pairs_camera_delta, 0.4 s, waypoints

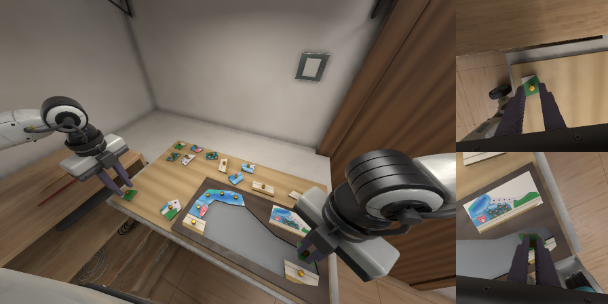R 179 228 343, 1 74 67, 52 57 -64, 10. L -334 115 486, 0 74 67, 41 -61 68, 24. Base. Camera 467, 0 -75 -67

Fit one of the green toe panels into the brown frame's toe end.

R: position x=-1 y=+12 z=+9 rotation rx=-0.1 ry=-0.2 rz=-0.1 grip=-10 | L: position x=+1 y=+0 z=+0 rotation rx=+0.0 ry=-0.1 rz=+0.2 | base forward=+0 left=+0 turn_left=+0.0
